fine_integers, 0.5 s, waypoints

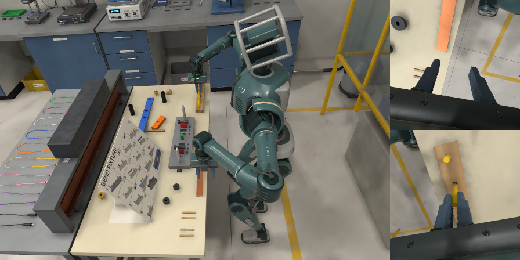R 350 -332 102, 0 0 -100, 100 0 0, 9. L 286 341 131, 0 1 -100, -100 -3 0, 50. Base. Camera 204 1107 1099, 10 -73 -67, -99 -6 -9
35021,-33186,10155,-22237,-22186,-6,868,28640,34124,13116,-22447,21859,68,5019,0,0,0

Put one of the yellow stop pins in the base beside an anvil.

35979,-31192,21058,-22224,-22193,44,0,28638,34136,13107,-22447,21861,66,5019,-20,20,0
